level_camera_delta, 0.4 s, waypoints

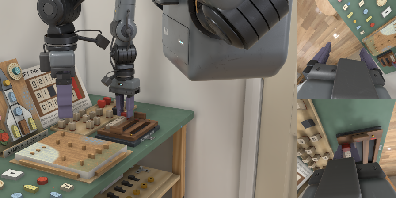R -81 534 1512, 0 100 0, 88 0 -47, 27. L -181 319 956, 0 100 0, -19 0 98, 94. Base. Camera 587, 0 31 95, 100 0 0

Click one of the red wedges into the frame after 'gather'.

R500510500500500500473 L500500500 B500500500
